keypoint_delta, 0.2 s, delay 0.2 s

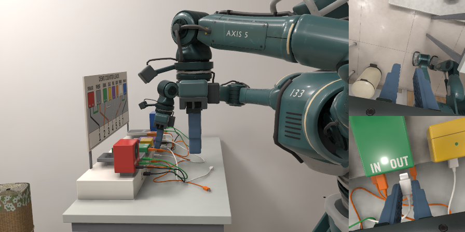R -69 296 1330, -21 98 2, 9 0 100, 16. L 34 150 663, 0 100 0, 9 0 100, 22. Base. Camera 392, 0 14 99, 100 3 0

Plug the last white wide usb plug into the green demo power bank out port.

R492500500504500516501500484 B500500500
